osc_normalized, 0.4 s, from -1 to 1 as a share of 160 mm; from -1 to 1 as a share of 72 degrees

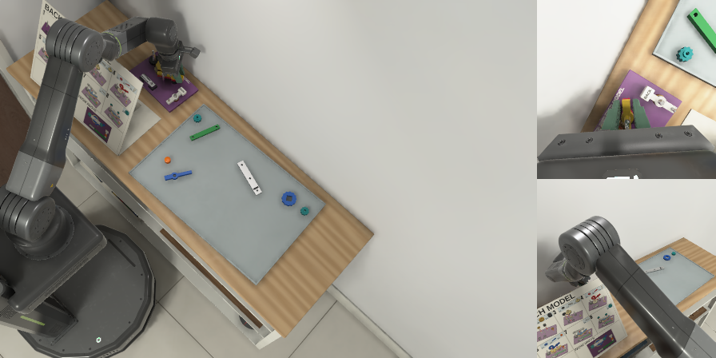R 709 132 906, 10 -16 -98, -83 -56 0, 22. Base. Camera 96 -619 2376, 35 18 -92, 67 -73 11

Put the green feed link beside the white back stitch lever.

[-0.025, -0.073, 0.126, -0.002, -0.003, 0.035, 0.60, 0.000, 0.000, 0.000]
